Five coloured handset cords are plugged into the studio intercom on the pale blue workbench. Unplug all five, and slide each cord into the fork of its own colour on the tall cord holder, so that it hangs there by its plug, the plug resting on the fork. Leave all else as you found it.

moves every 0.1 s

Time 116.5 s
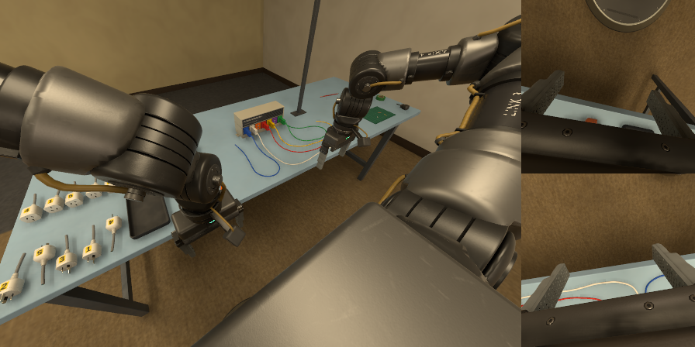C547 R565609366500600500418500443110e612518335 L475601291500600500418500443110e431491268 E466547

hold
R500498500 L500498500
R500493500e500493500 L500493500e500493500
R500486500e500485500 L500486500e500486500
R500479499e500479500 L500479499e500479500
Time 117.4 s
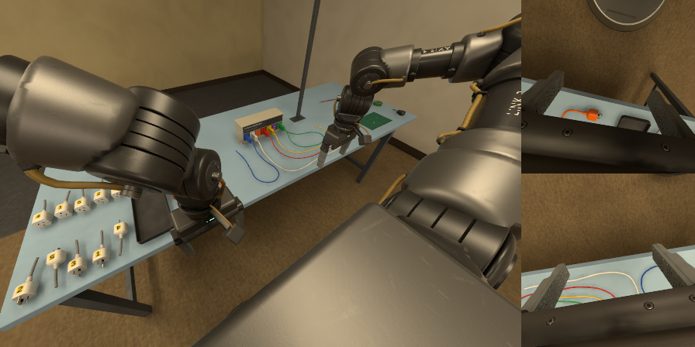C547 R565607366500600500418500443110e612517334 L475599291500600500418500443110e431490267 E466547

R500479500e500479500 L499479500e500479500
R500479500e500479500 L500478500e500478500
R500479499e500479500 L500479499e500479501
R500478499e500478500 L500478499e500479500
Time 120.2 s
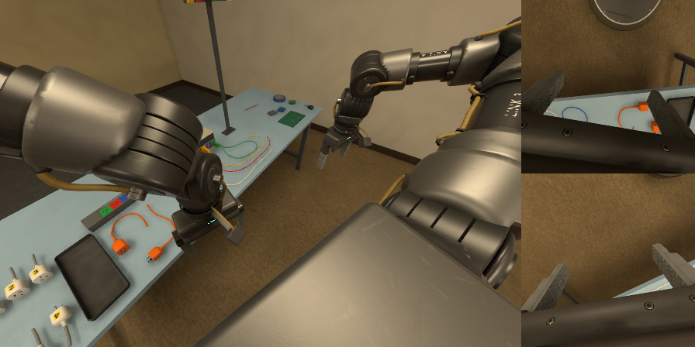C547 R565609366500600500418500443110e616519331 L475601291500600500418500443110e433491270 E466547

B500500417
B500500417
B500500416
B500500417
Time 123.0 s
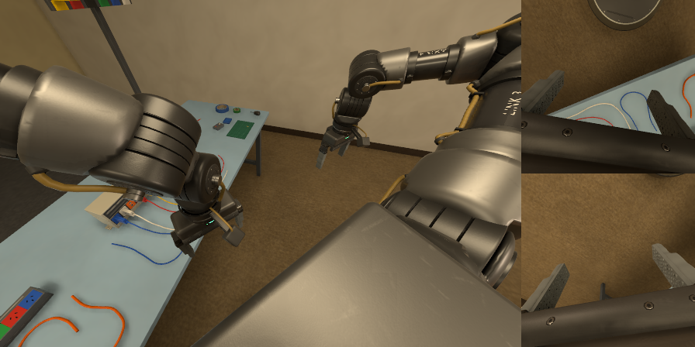C547 R564609367500600500418500443110e611518335 L475601291500600500418500443110e430491268 E466547

B555504579
B552504576
B550504573
B546503566
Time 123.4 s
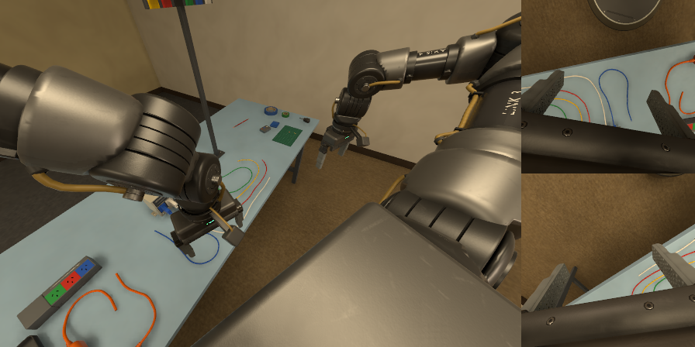C547 R564609367500600499418500443110e612518334 L475601291500600500418500443110e431491267 E466547

B542503559
R501499498 L501499498 B536502552
B530502544
R502499497 B524501533
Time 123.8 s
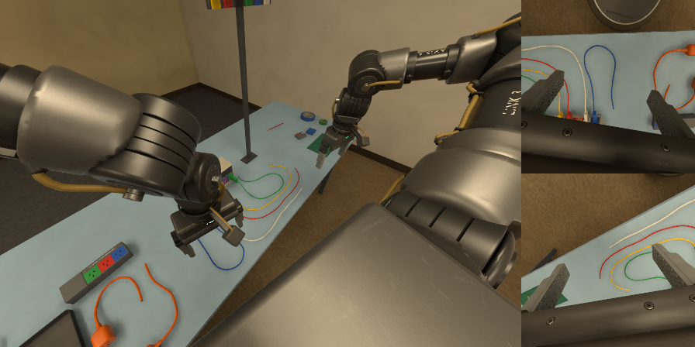C547 R565609366500600499418500443110e612518334 L475601291500600500418500443110e431491267 E466547

B517501523
B509501513
R503499498 L503499499
L503499498
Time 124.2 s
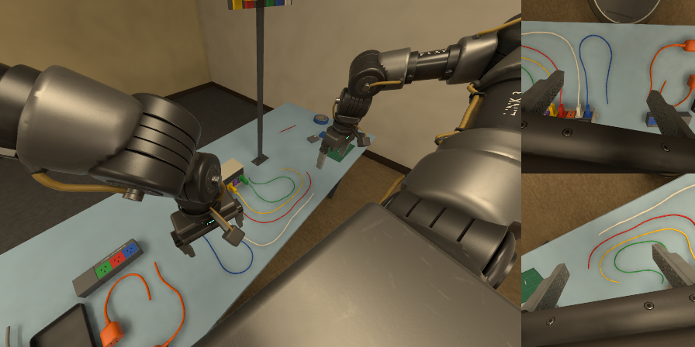C547 R565609366500600500418500443110e612518334 L475601291500600500418500443110e431491267 E466547

hold
hold
hold
hold
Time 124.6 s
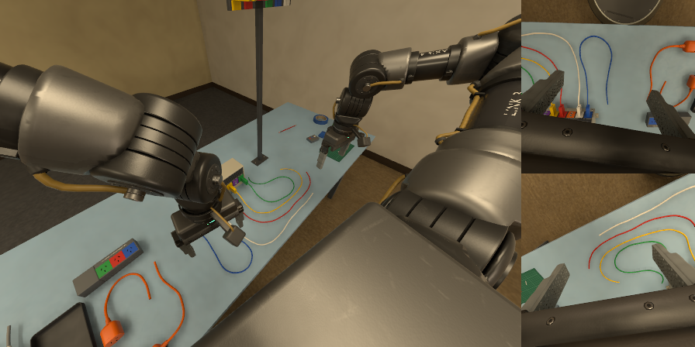C547 R565609366500600500418500443110e612518335 L475600291500600500418500443110e431491268 E466547

hold
R501500499
hold
hold
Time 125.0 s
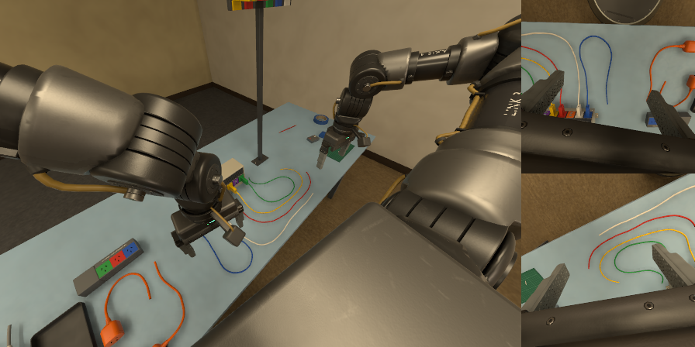C547 R565609366500600500418500443110e612518335 L475600291500600500418500443110e431491268 E466547

B500500500
R500500500
R502501500500501501500
R504503501500503501500
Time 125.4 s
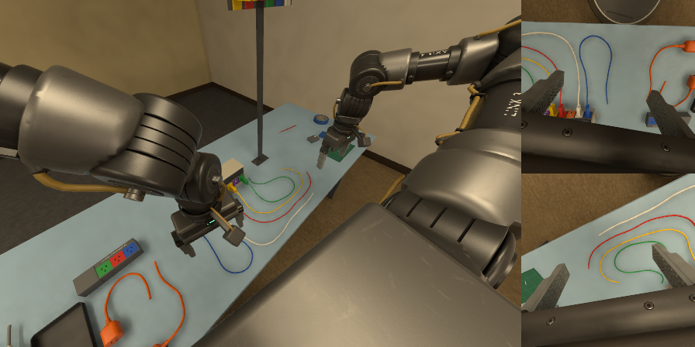C547 R565609366500600500418500443110e613519334 L475601291500600500418500443110e431491268 E466547

R507505501500504502500
R508507502500505503500e512511494
R509509502500506504500e514514492
R510512502500508504500e515518492
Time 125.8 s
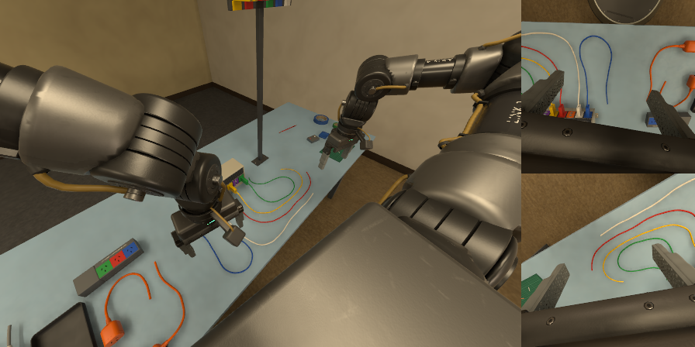C547 R568612367495600500414496450110e617523332 L475601291500600500418500443110e431491268 E466547

R509516500500508505500e517524491
R507520500499508506500e515528493
R503523500498508506500e512533496
R498527499497508506500e510537498
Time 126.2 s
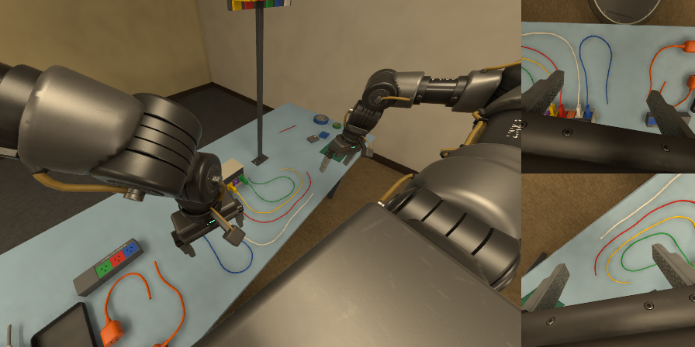C547 R571619368488599500410489459110e623535329 L475600291500600500418500443110e431491268 E466547

R493530499497507507500e507540499
R486532499497505508500e504543501
R478533498497503507500
R471533498496502507500e492543510
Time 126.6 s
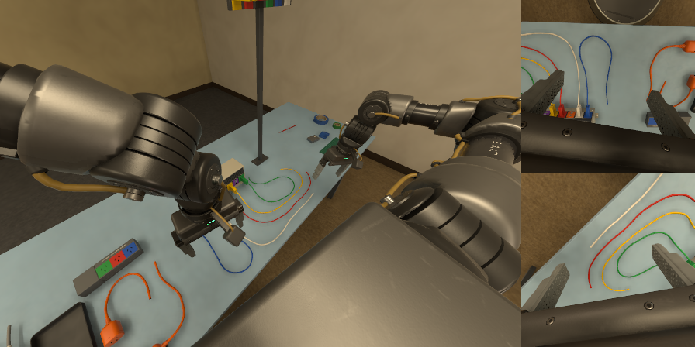C547 R566633367477597496408477468110e625552330 L475600291500600500418500443110e431491268 E466547

R464533498496500506500e485542514
R456529500497498506500e478541518
R451527500497496505500e472538521
R448522501498494504500e467531524
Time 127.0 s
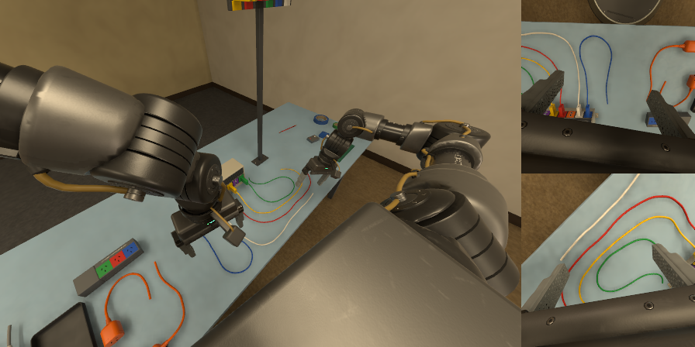C547 R549646367469595490411467468110e617569337 L475601291500600500418500443110e431491268 E466547

R446517502500493502500e462522527
R445512502501491501500e458516528
R445507503502490500500e454511528
R448503506504490498500e453505527
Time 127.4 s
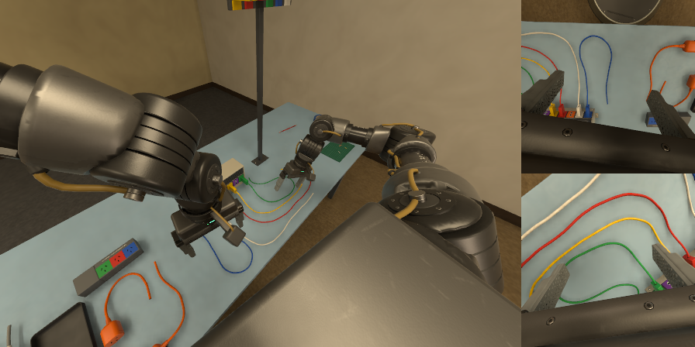C547 R527651368469594486416466457110e600577348 L475601291500600500418500443110e431491268 E466547

R452499508505490497500e452497526
R456495509506489496500e453491524
R461492510508490495500e455486521
R466489512509491494500e458483518
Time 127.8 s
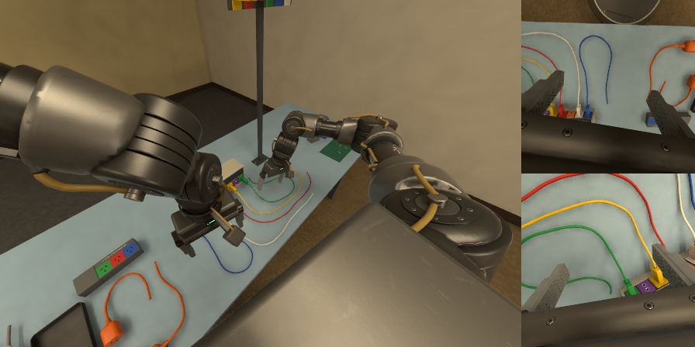C547 R508650371476597490422475442110e581574358 L475601291500600500418500443110e431491268 E466547

R471487514509492494500e461480515
R475486515509492495500e465479512
R479486514509493495500e470479509
R484486513508495495500e473480507
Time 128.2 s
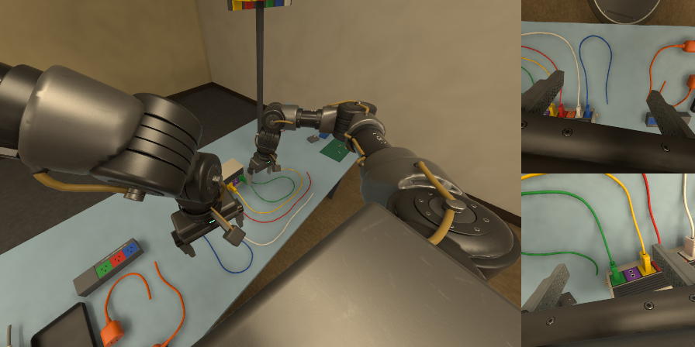C547 R499645377483599499427487433110e566566363 L475601291500600500418500443110e431491268 E466547

R487487512507496495500e477482505
R490489510506497496500e483485503
R493492508505498497500e487489502
R496494505503499498500e492493501
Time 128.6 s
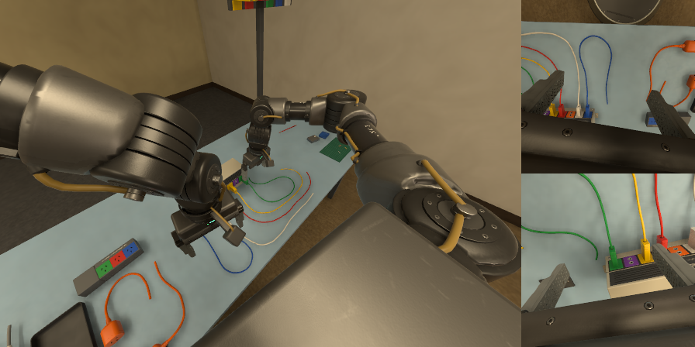C547 R494641381489599507431498428110e558559365 L475601291500600500418500443110e431491268 E466547

R498496503502499499500e495495501
hold
R500500500
hold
